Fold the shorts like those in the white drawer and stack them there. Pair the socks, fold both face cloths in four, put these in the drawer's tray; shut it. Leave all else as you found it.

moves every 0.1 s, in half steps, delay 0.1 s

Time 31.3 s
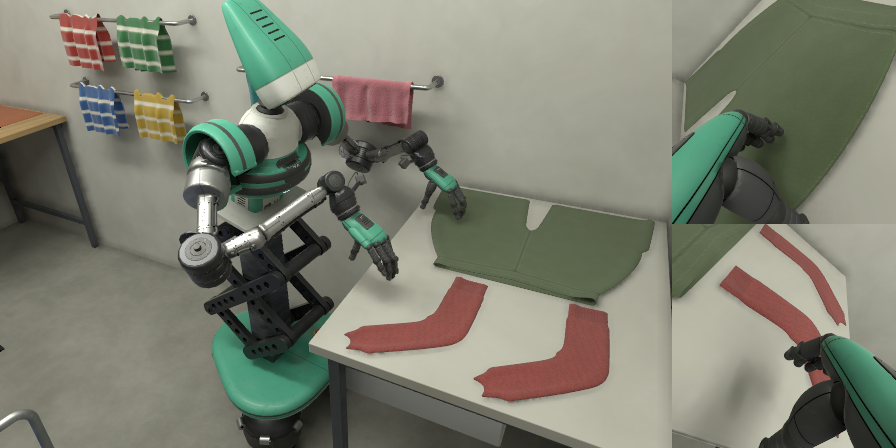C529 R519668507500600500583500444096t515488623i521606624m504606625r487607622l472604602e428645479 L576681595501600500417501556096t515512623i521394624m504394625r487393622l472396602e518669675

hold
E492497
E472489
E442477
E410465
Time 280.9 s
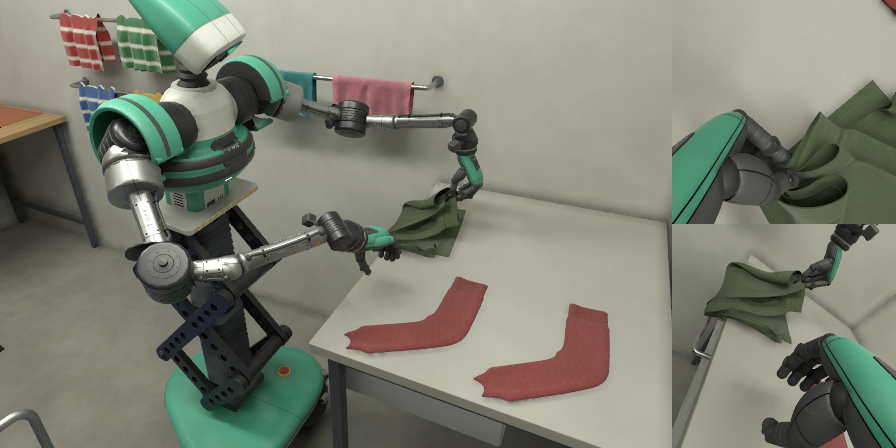C529 R520663503517597519564474573045t515517624i521577625m504577625r487577622l472579609e422627442 L582662578456587523423450540000t516460625i523446627m501449625r487453622l472451609e510614614

L523524490
L521522490
L521520490
L523522490
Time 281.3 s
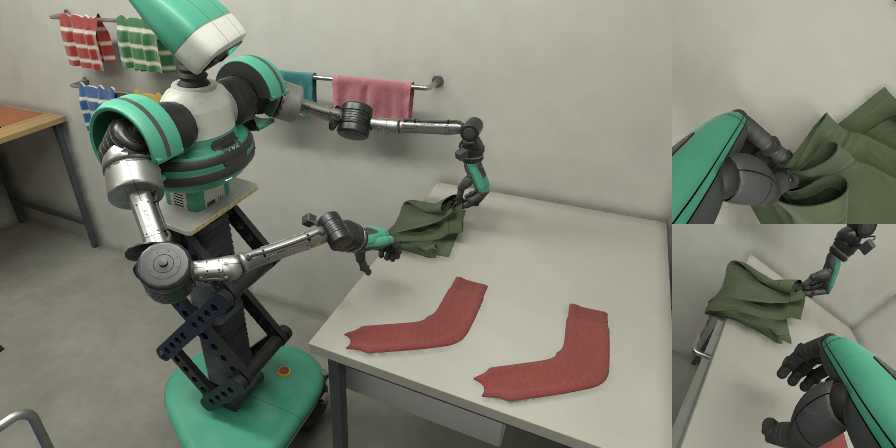C529 R521663503517597519564474573045t515517624i521577625m504577625r487577622l472579609e422627442 L586667576455587523423450540000t516460625i523446627m501449625r487453622l472451609e512613607

L523522490500498500500
L523522492
L519518492
L513512494
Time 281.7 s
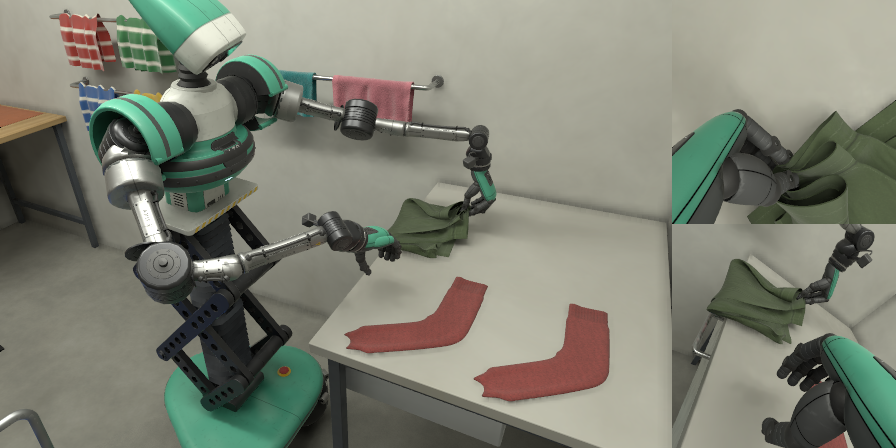C529 R521663503517597519564474573045t515517624i521577625m504577625r487577622l472579609e422627442 L591673574454586522423449539000t516460625i523446627m501449625r487453622l472451609e514608596

hold
L502500500
hold
hold
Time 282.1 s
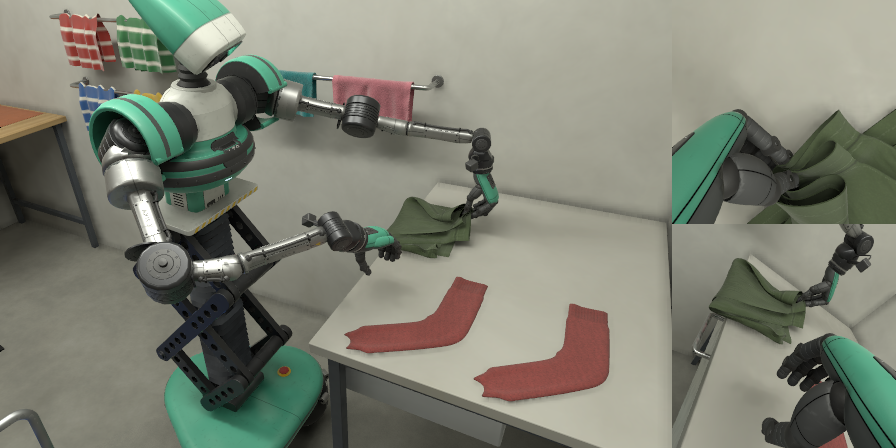C529 R520663503517597519564474573045t515517624i521577625m504577625r487577622l472579609e422627442 L592674574455586522423450539000t516460625i523446627m501449625r487453622l472451609e515604589

hold
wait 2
L500506498499500496500t505458475i495529486m504510494r500499500l500499500
L499510494499500494500t502472488i497519492m503506497r500497500l500498500
L503506493496502491500t500496498i498500499m501496500r500489501l501494500
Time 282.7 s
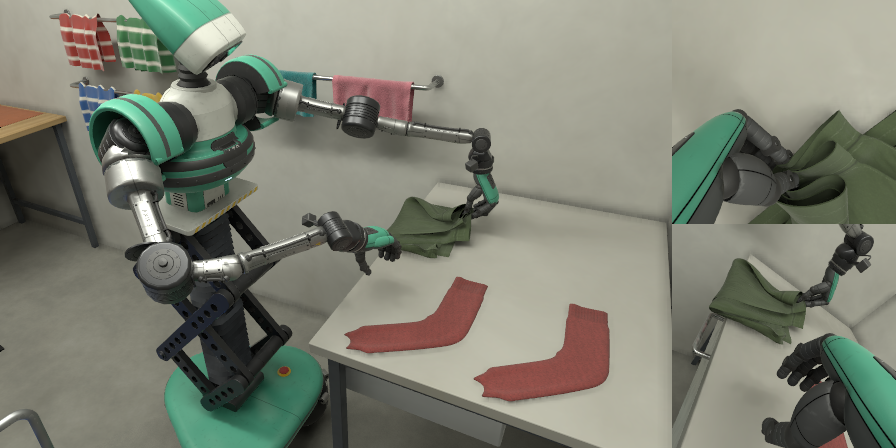C529 R520663502517597519564474573045t515517624i521577625m504577625r487577622l472579609e422627442 L592674573456587522422451539000t516460625i523445627m503449625r487453622l472451609e515606591

L506498491494502489500t499499500i500502499m499498500r500494500l500495500
L510494490492500487500t498506500i503496499m500492500r500492500l500493500
L514488489492500487500t498502499i501503497m500498499r500499499l499497500
L517484491493500485500t499506498i501497496m501493499r500494500l500493500
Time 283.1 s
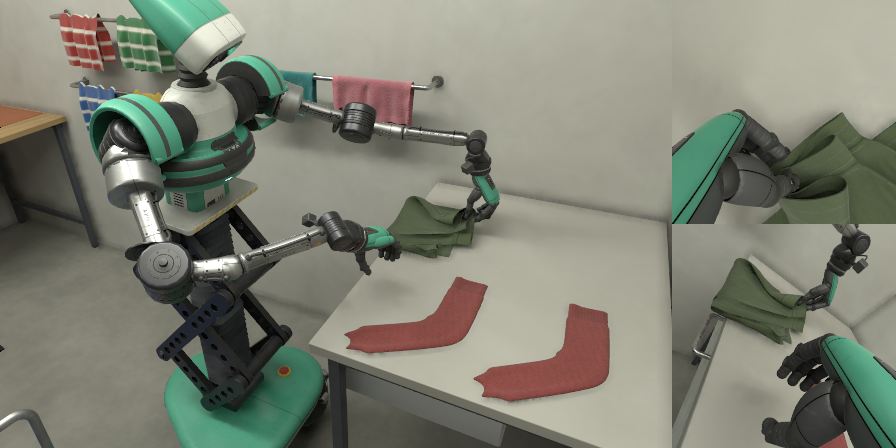C529 R521663503517597519564474573045t515517624i521577625m504577625r487577622l472579609e422627442 L594675572463591519419458541004t516463625i521442627m504444626r487445622l473444609e513612598

L513484494493500485500t499502498i500500497m500499500r500498500l500497500
L506484497494498489500t500507500i500493501m500494501r500493500l500492500
L500484498494496491500i499494502r500494500l500494500
L498482498494494491500t501509501i500490502m500491500r500490500l500491500
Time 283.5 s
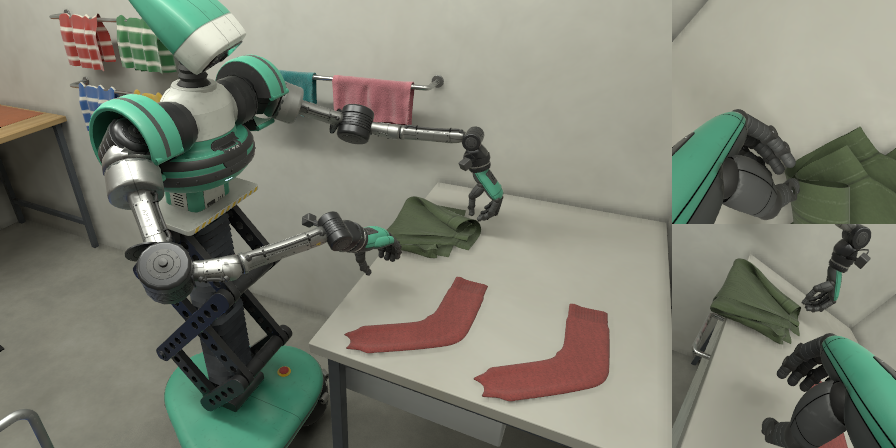C529 R521663503517597519564474573045t515517624i521577625m504577625r487577622l472579609e422627442 L597672570472595515415469543012t514467623i521440624m504439625r487440622l473438609e512614603

L496482499496492491500t500503501i500497501m500497500r500496500l500496500
L496480499497492492500t500506500i500493500m500493500r500494500l500493500
L496480499497494492500t500501500i500499500m500498500r500499500l500498500
L496480499497494492500t500507500i500493500m500493500r500494500l500493500
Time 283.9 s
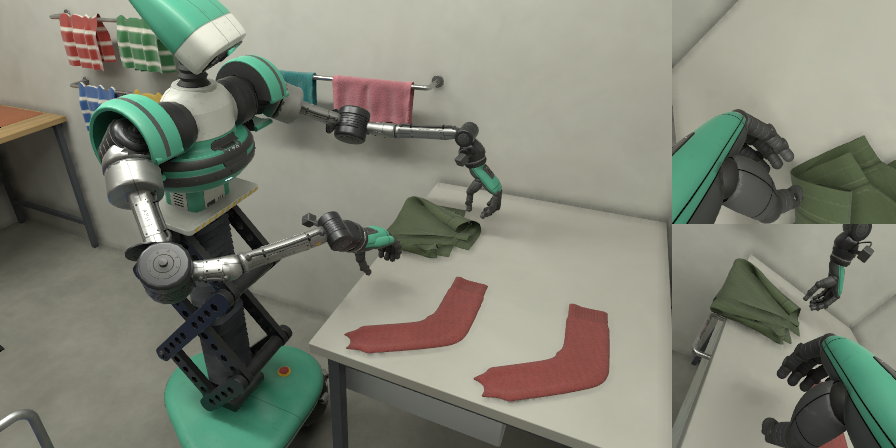C529 R520663503517597519564474573045t515517624i521577625m504577625r487577622l472579609e422627442 L597668570478597511411476539027t515474625i521432626m504432626r487431622l473430609e509617609

L496478499497494492500t500502500i500499500m500499500r500498500l500499500
L494476499497492492500t500506500i500494500m500495500r500494500l500494500
L494476499495492493500t500502500i500499500m500499500r500498500l500499500e493498528
L494480499497494492500t500504500i500496500m500496500r500496500l500496500
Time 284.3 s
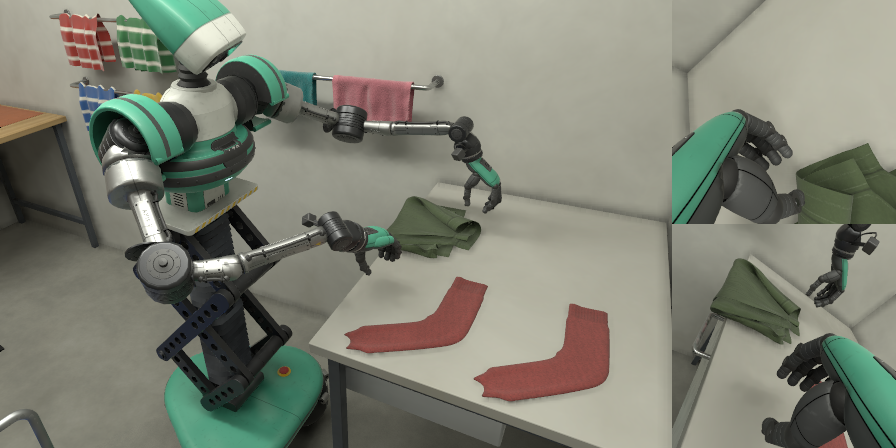C529 R521663503517597519564474573045t515517624i521577625m504577625r487577622l472579609e422627442 L596663569484598507408482535037t515479624i521427626m504427626r487427622l473425609e508618614

L496484499497496494500
L496492499
hold
hold
